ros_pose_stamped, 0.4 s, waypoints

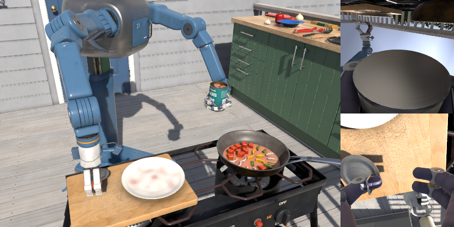R 410 -729 839, 1 -1 -100, 57 -82 1, 44, tips 0 -31 130, 12 30 130, -12 29 130. L 603 -165 873, 11 -99 2, 99 11 0, 17, tips 0 25 142, 12 -10 142, -12 -9 142. Camera 847 -1213 1394, -35 82 -46, 92 39 0
right_pose: {position: {x: 0.4097, y: -0.7293, z: 0.8395}, orientation: {x: 0.954, y: 0.300, z: 0.003, w: 0.004}}
right_gripper: {position: 0.0435}
right_thumb: {thumb_x: 0.0000, thumb_y: -0.0310, thumb_z: 0.1301}
right_index: {index_x: 0.0115, index_y: 0.0299, index_z: 0.1304}
right_middle: {middle_x: -0.0115, middle_y: 0.0294, middle_z: 0.1303}
left_pose: {position: {x: 0.6032, y: -0.1647, z: 0.8732}, orientation: {x: 0.466, y: 0.522, z: -0.476, w: 0.532}}
left_gripper: {position: 0.0167}
left_thumb: {thumb_x: 0.0000, thumb_y: 0.0246, thumb_z: 0.1417}
left_index: {index_x: 0.0115, index_y: -0.0096, index_z: 0.1420}
left_middle: {middle_x: -0.0115, middle_y: -0.0088, middle_z: 0.1415}

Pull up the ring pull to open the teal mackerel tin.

right_pose: {position: {x: 0.4410, y: -0.7644, z: 0.8429}, orientation: {x: 0.950, y: 0.297, z: 0.032, w: 0.092}}
right_gripper: {position: 0.0438}
right_thumb: {thumb_x: 0.0000, thumb_y: -0.0312, thumb_z: 0.1301}
right_index: {index_x: 0.0115, index_y: 0.0300, index_z: 0.1303}
right_middle: {middle_x: -0.0115, middle_y: 0.0295, middle_z: 0.1302}
left_pose: {position: {x: 0.6030, y: -0.1645, z: 0.8740}, orientation: {x: 0.468, y: 0.524, z: -0.475, w: 0.531}}
left_gripper: {position: 0.0019}
left_thumb: {thumb_x: 0.0000, thumb_y: -0.0023, thumb_z: 0.1308}
left_index: {index_x: 0.0115, index_y: 0.0076, index_z: 0.1355}
left_middle: {middle_x: -0.0115, middle_y: 0.0077, middle_z: 0.1350}
